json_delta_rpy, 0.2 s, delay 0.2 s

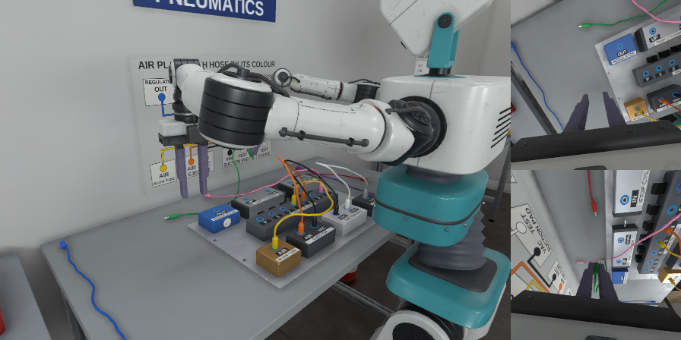R 586 70 167, 8 43 -90, -97 25 3, 13. L 419 421 172, 0 0 -100, -28 -96 0, 35. Base. Camera -167 799 462, 67 -66 -33, -70 -71 1

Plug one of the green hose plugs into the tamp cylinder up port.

{"right": {"position": {"x": -20.5, "y": 25.0, "z": -13.0}, "rotation": {"roll": 5.9, "pitch": -2.1, "yaw": -5.0}, "grip": 0.00}}
